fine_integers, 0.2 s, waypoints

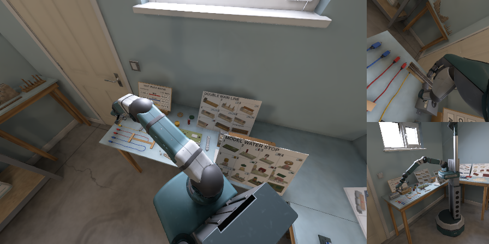R 781 199 127, 14 -22 -97, 83 56 -1, 11, tips 17 26 107, 18 59 108, 6 44 67. Base. Camera 4 133 858, 53 -34 -78, -54 -84 0
78109,19863,12693,13602,25746,-1875,1060,1710,2621,10656,1818,5943,10758,628,4420,6689,0,0,0

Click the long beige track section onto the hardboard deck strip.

77400,16395,16855,15393,25612,-1891,775,1621,2814,10556,1833,5666,10618,627,4452,6709,-3,0,2
